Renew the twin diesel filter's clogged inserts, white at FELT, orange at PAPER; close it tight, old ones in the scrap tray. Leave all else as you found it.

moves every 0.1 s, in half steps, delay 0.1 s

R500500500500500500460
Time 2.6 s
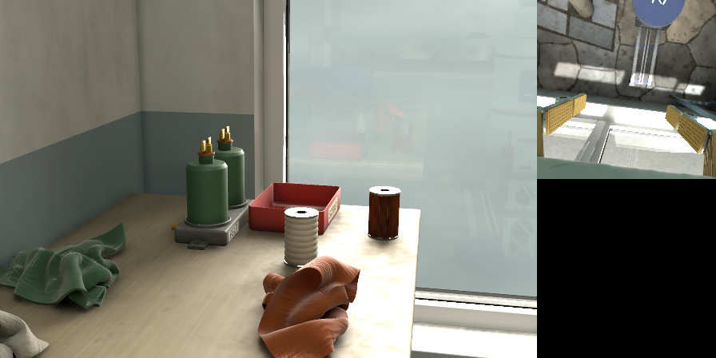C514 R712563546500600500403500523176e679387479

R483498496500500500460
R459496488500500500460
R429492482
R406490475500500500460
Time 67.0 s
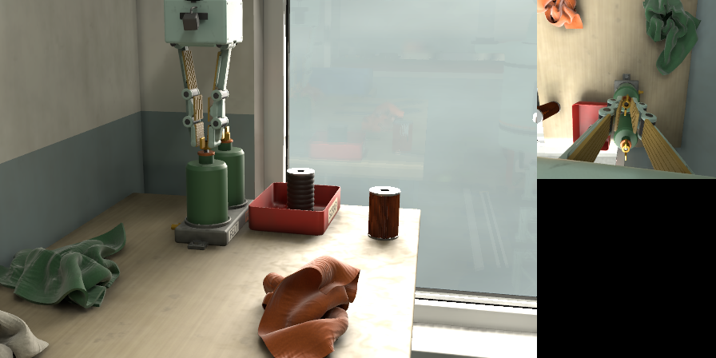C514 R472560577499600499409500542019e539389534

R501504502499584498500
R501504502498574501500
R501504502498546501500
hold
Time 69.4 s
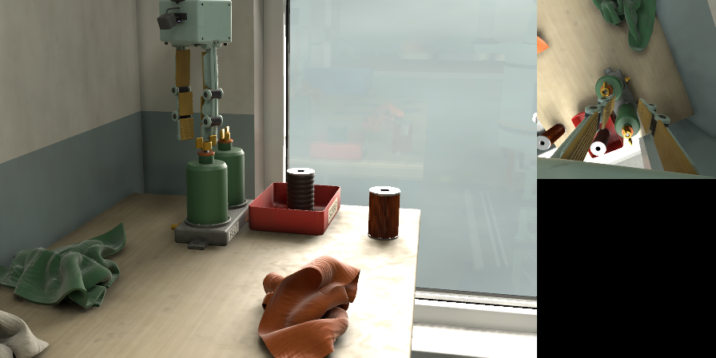C514 R469561590499600499429500571057e539395541

R513500449502482499500
R487500439501482497500
R463500436500480496500
R448500438499482498500
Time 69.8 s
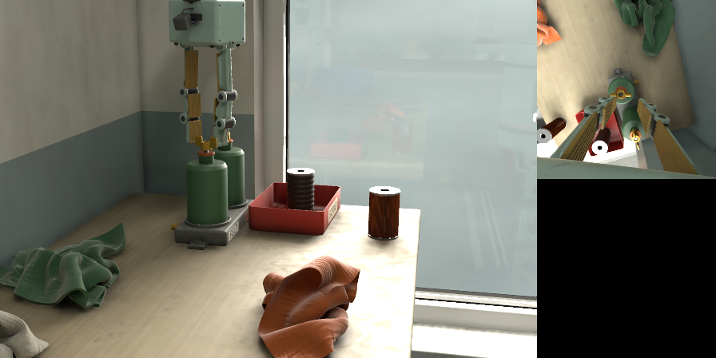C514 R472561582499600500421499561057e539390536

R446500461499482498500
R450500492498482501500
R457502523498482501500
R469502541498482501500
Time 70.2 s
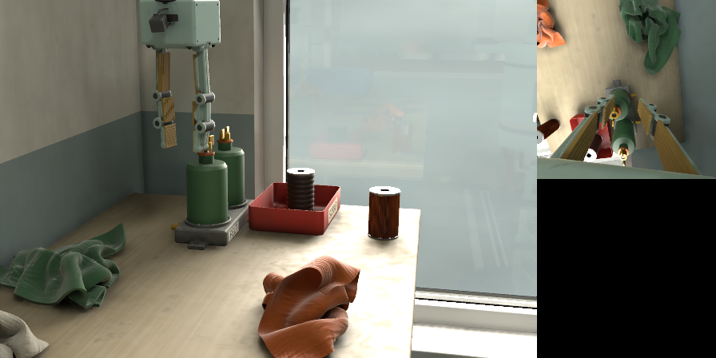C514 R462561574501600500413501549058e533393530

R490502554499482503500
R511502562499482503500
R533500552500482504500
R545502533501482502500
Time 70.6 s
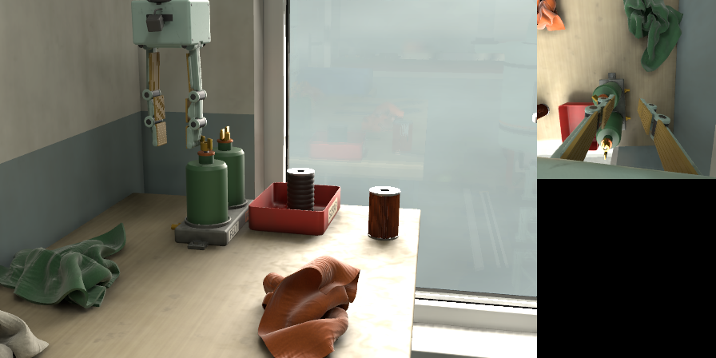C514 R459561583501600499407501538058e532398536

R551500505501482502500
R549500483501482502500
R532500461502482499500
R515500438501482497500
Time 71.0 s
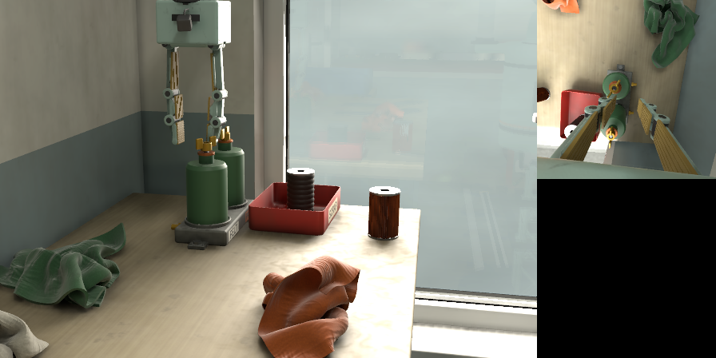C514 R468561586499600499403499525057e538394539

R495500425501482497500
R482498424499482498500
R466498443499482498500
R456502471499482498500
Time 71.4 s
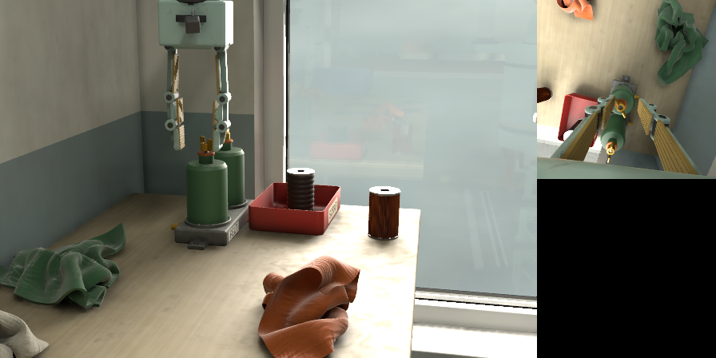C514 R468561573499600500401499512058e537389531

R453502501497484499500
R456502524497484499500
R467500545498482501500
R484502560499482503500
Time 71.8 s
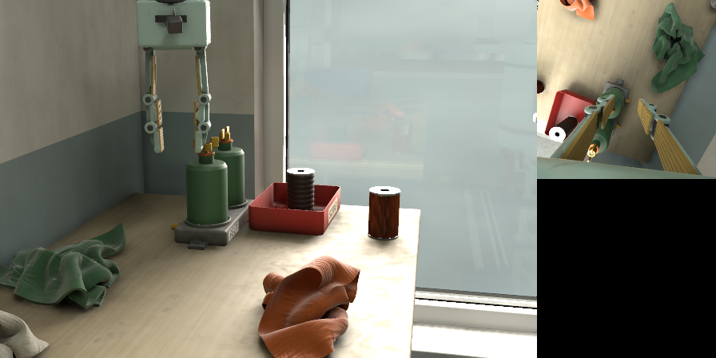C514 R460561571501600500400501500058e532394529

R507500562499482503500
R525500550499482503500
R541502526501482502500
R550502508501482502500
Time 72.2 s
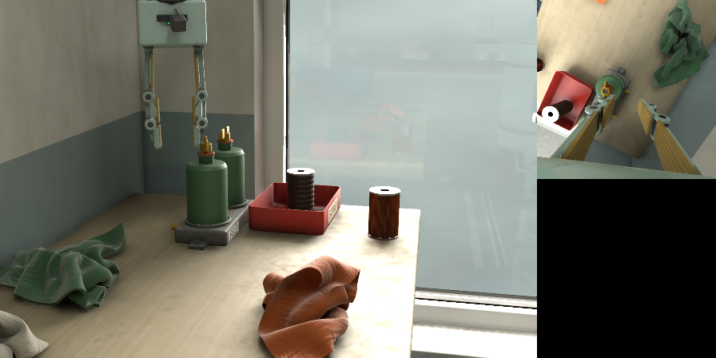C514 R459561582501600499401500487057e533398536

R547500477501482502500
R541498450502482499500
R528498429502482499500
R515500424501482497500
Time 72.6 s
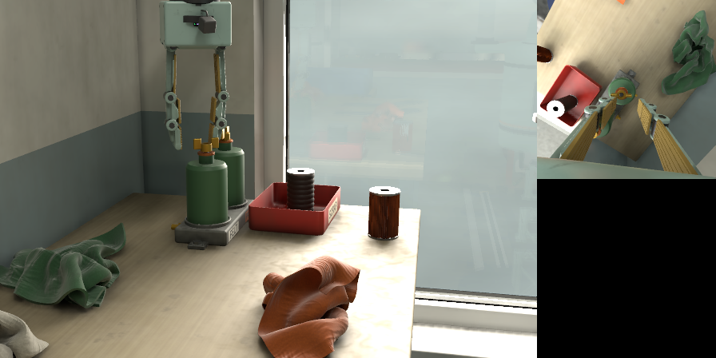C514 R469562579499600500404499474057e537391535

R495500437498482497500
R474500455498482497500
R470500476496488498500
R484500489
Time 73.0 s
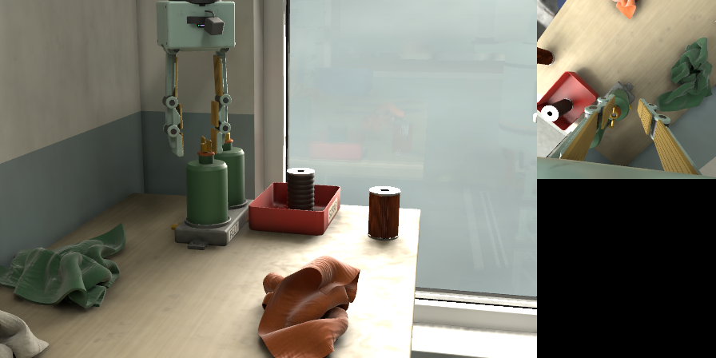C514 R468562566499600500408500461058e536388527

hold
hold
R478500507501492502500
R460500519501484502500
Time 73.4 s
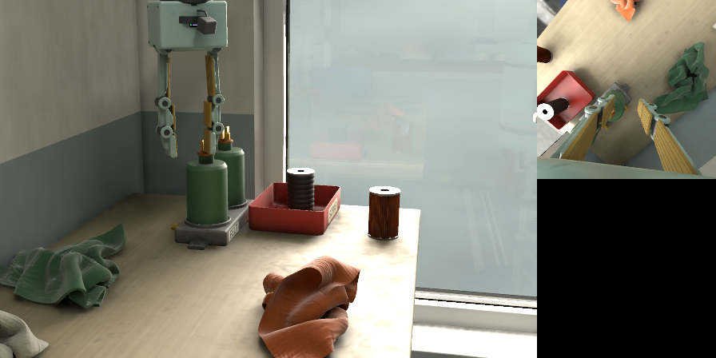C514 R466562565500600499409500459058e535389527

R452502536500482500500
R464502552500482500500
R486500556501482502500
R511502550499480503500
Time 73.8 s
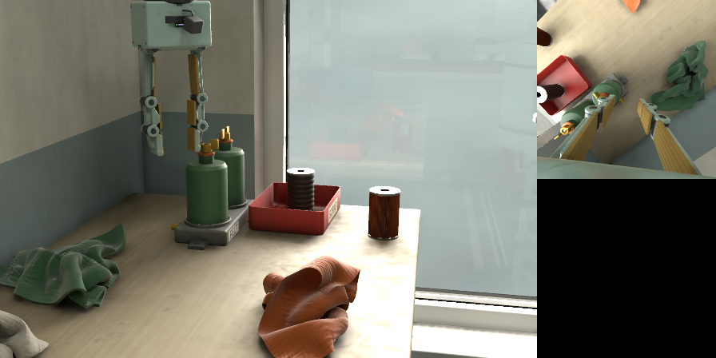C514 R458562571501600499414500449057e531395529

R532502539502480503500
R546500520501482502500
R556498490501482502500
R558498468500482500500
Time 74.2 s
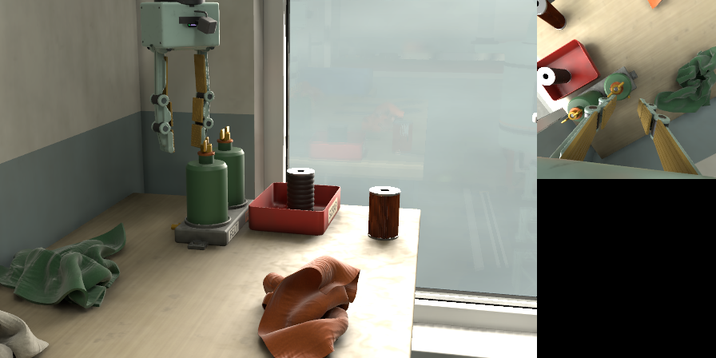C514 R463562579500600499422499438057e534395534

R553500445502482499500
R541500442501484497500
R520500487
R500500538
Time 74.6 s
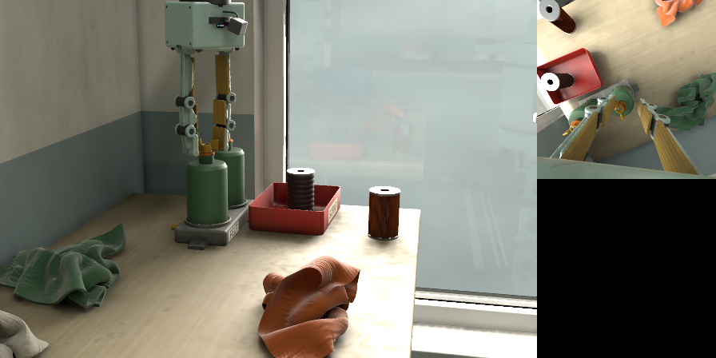C514 R474562570498600500431499428058e539387530

R489502550498500497500
R491502530
R494498509
R495500503
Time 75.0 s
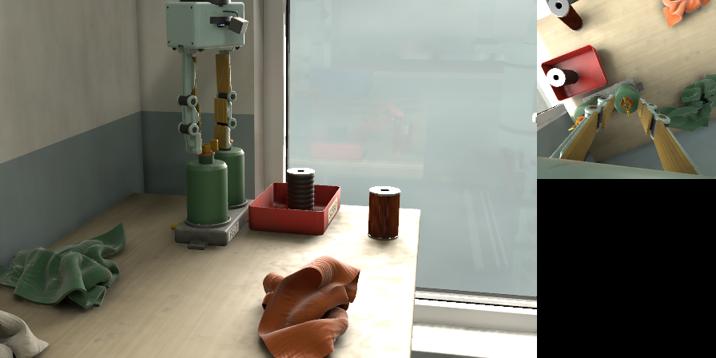C514 R473562577500600499431499427058e539389534

hold
R499500498500500500460
R500500500500500500460
R500500500500500500460
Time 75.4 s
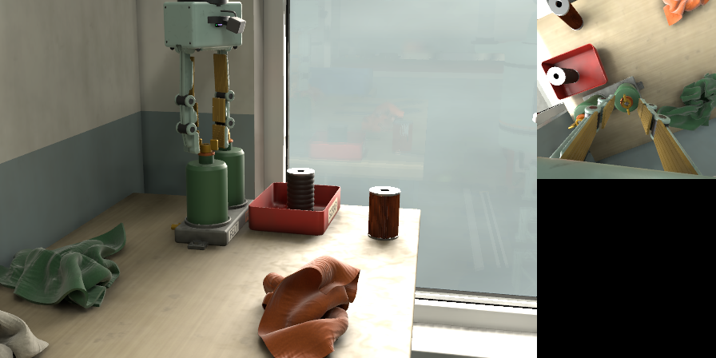C514 R472562577500600499431500427058e538390534

R500500500500500500460
R500500500500500500461
hold
hold
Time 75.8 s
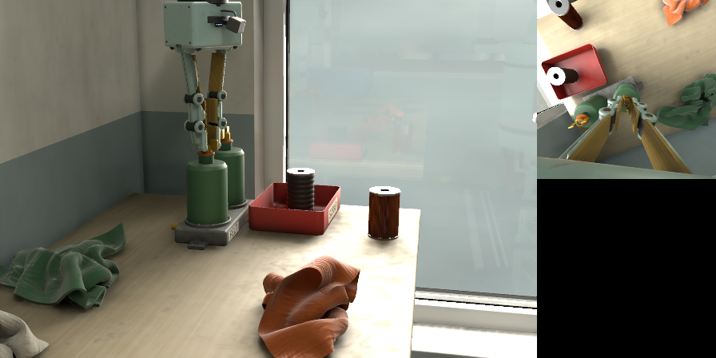C514 R472562577500600499431500427019e538390534

hold
R500500500500506500500
R500500500500534500500
R500500500500566500500
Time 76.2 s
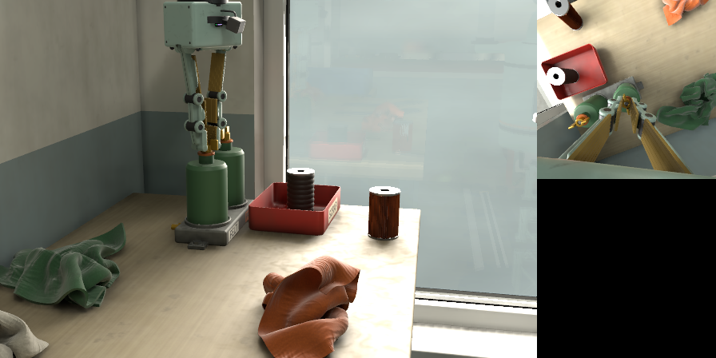C514 R472562577500600499431500428018e538390534

R501500502500582500500
R501500502500586500500
R501500502500586500500
R500500500500586500500
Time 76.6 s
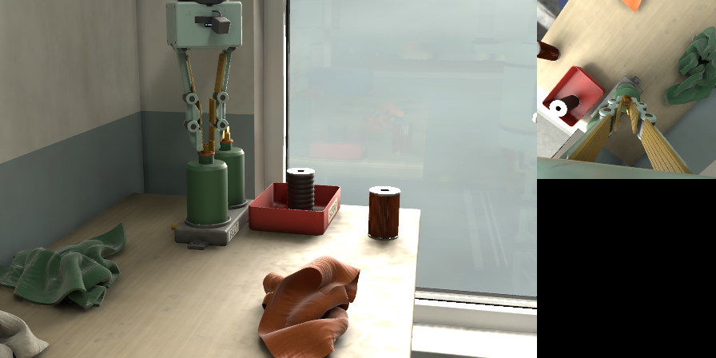C514 R472562577500600499404500473018e539390534

R500500500500586500500
R500500500500586500500
R501500502499584498500
R501500502499584498500
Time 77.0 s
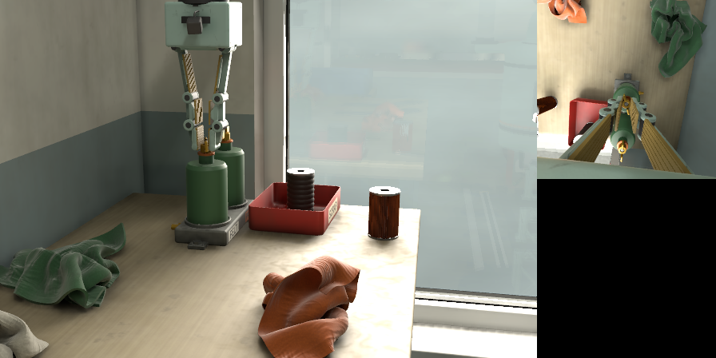C514 R472562577500600500406500535018e539389534

R501500502500586500500
R500500500500588500500
R500500500500582500500
R500500500500554500500
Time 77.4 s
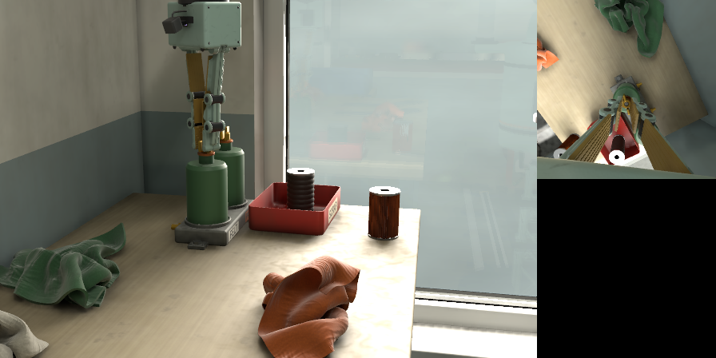C514 R472562577500600499443500582018e539390534

hold
hold
hold
R501500502500536500500
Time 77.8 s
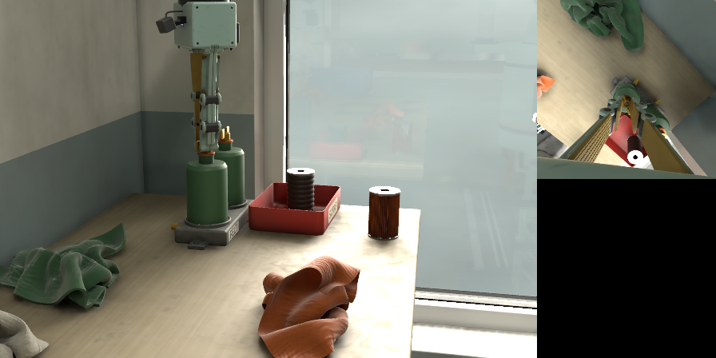C514 R472562577500600499462500592018e539389534

R501500502499560498500
R500500500499550498500
hold
hold
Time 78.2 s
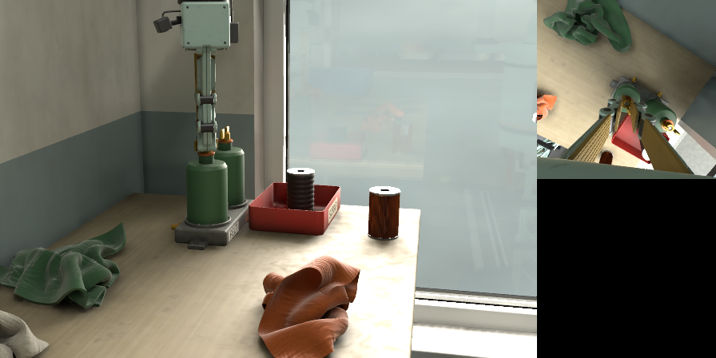C514 R472562577500600499486501599018e538390534

hold
R501500502500508500525
hold
hold
hold
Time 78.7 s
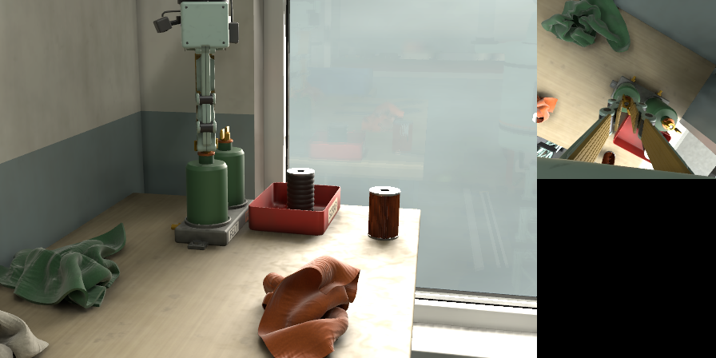C514 R472562577500600499488501599019e539390534

hold
hold
R500488500500500500508
R500468500
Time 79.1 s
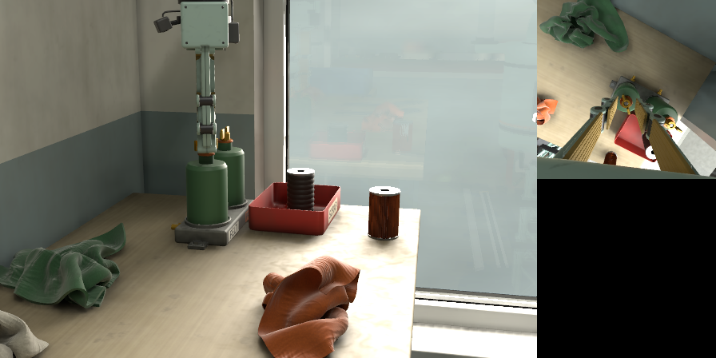C514 R473562577500600499490501600044e539390534

R500452500500496500500
R501450502500490500500
R502456506500480500500
R503462512500472500500
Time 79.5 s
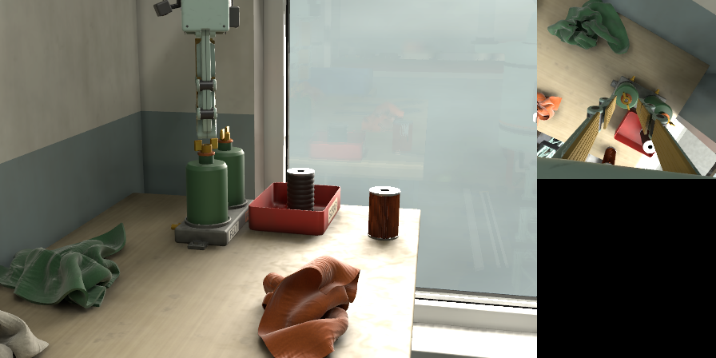C514 R473554577500600499487501599052e542385532

R504468521500468500500
R506476527500466500500
R507486533500466500500
R509494537500466500500
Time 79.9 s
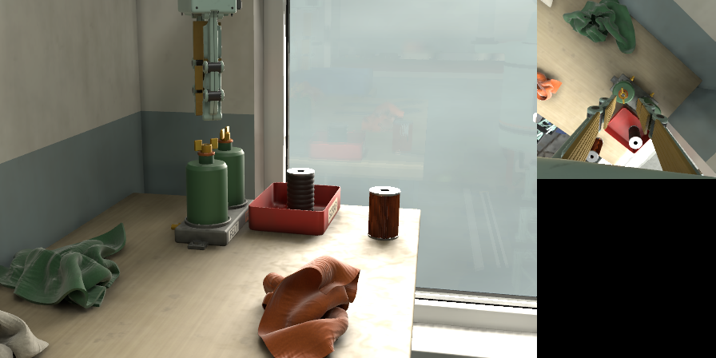C514 R473547581499600499466500594052e545382532

R509500537500466500500
R508502538502466499500
R508500538502466499500
R509500537500466500500
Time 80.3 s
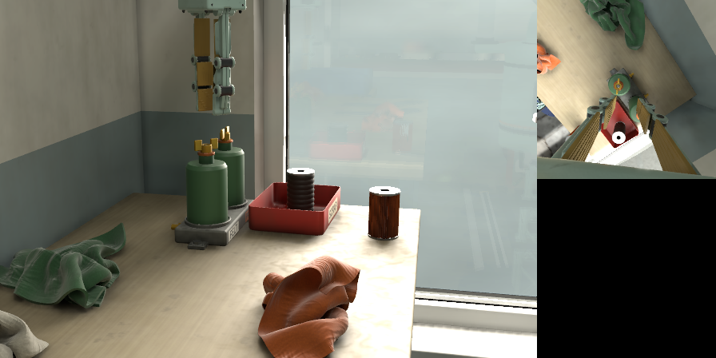C514 R475546589500600499443501582052e547384537

R510500538500466500500
R509500540501466502500
R509502537503466501500
R509504537502466499500
